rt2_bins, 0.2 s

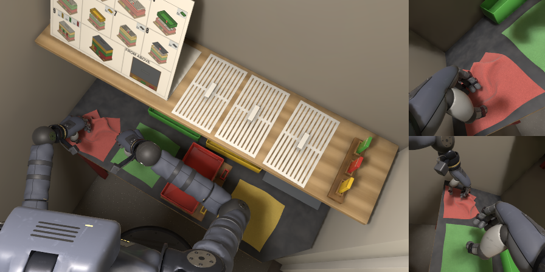R 435 77 905, -7 13 -99, 73 69 4, 38, tips 15 21 124, 21 73 126, 4 73 125, -12 74 122, -27 76 109. L 514 292 763, -1 1 -100, -93 38 1, 37, tips 15 -21 124, 21 -73 126, 4 -73 126, -13 -73 122, -28 -75 109. Base. Camera 86 -214 2115, 35 3 -94, 15 -99 3

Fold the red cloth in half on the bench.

0 150 152 126 115 123 129 156 128 128 128 128 128 128 128 128 128 128 128 128 128 128 128 128 128 128 128 128 128 156 128 128 128 128 128 128 128 128 128 128 128 128 128 128 128 128 128 128
